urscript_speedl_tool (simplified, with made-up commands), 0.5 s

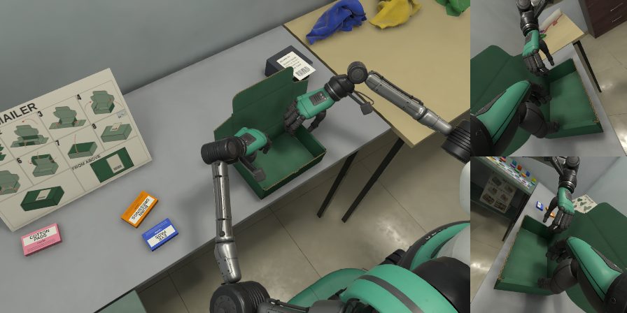R 215 875 630, -15 99 -7, -93 -16 -34, 46, tips 15 16 125, 21 77 125, 4 77 125, -12 78 121, -28 80 109. L 81 876 537, 12 99 12, -63 17 -76, 46, tips 15 -16 124, 21 -77 125, 4 -78 125, -12 -78 121, -27 -80 109. Base. Camera 1777, 2 85 52, 100 -2 0

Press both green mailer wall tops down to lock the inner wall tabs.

right: speedl(in_tool([-0.004, -0.003, 0.021, 0.00, 0.00, 0.02]), a=5)
right: rq_move(134)
right: set_thumb([0.000, 0.000, 0.000])
right: set_index([0.000, 0.000, 0.000])
right: set_middle([0.000, 0.000, 0.000])
right: set_ring([0.000, 0.000, 0.000])
right: set_little([0.000, 0.000, 0.000])
left: speedl(in_tool([-0.004, -0.003, 0.019, 0.00, 0.00, 0.00]), a=5)
left: rq_move(130)
left: set_thumb([0.000, 0.004, 0.002])
left: set_index([0.000, 0.000, 0.000])
left: set_middle([0.000, 0.000, 0.000])
left: set_ring([0.000, 0.000, 0.000])
left: set_little([0.000, 0.000, 0.000])
set_base([0.000, 0.000, 0.000])
